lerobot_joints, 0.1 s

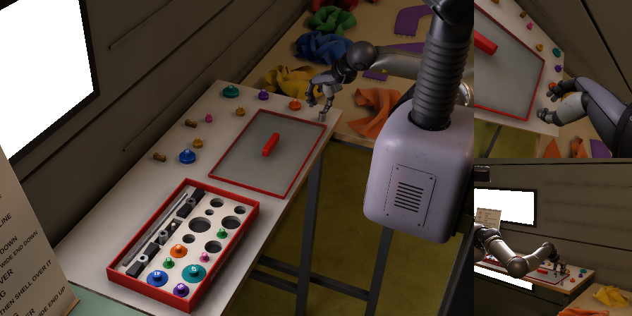R joints 118 119 61 129 56 64 -144, 364 -397 60, 0 0 -100, 95 -32 0, 28, tips 13 19 104, 20 60 105, 5 59 105, -9 34 55. Torso joints 808. Base. Camera -40 882 914, 35 -71 -61, -89 -45 0
{"j1.pos": 118.2, "j2.pos": 118.5, "j3.pos": 60.8, "j4.pos": 129.2, "j5.pos": 56.4, "j6.pos": 64.2, "j7.pos": -144.0, "grip.pos": 35, "thumb_x.pos": 12.7, "thumb_y.pos": 18.6, "thumb_z.pos": 104.4, "index_x.pos": 20.1, "index_y.pos": 59.6, "index_z.pos": 105.4, "middle_x.pos": 5.0, "middle_y.pos": 59.4, "middle_z.pos": 104.8, "ring_x.pos": -8.5, "ring_y.pos": 33.7, "ring_z.pos": 55.1, "t1.pos": 808.4, "forward.pos": 0.0, "left.pos": 0.0, "turn_left.pos": 0.0}

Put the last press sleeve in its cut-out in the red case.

{"j1.pos": 117.4, "j2.pos": 120.5, "j3.pos": 60.4, "j4.pos": 125.8, "j5.pos": 57.0, "j6.pos": 61.1, "j7.pos": -147.7, "grip.pos": 35, "thumb_x.pos": 12.6, "thumb_y.pos": 18.7, "thumb_z.pos": 104.4, "index_x.pos": 20.1, "index_y.pos": 59.7, "index_z.pos": 105.4, "middle_x.pos": 5.0, "middle_y.pos": 59.5, "middle_z.pos": 104.8, "ring_x.pos": -8.6, "ring_y.pos": 34.2, "ring_z.pos": 54.3, "t1.pos": 808.5, "forward.pos": 0.0, "left.pos": 0.2, "turn_left.pos": 0.0}
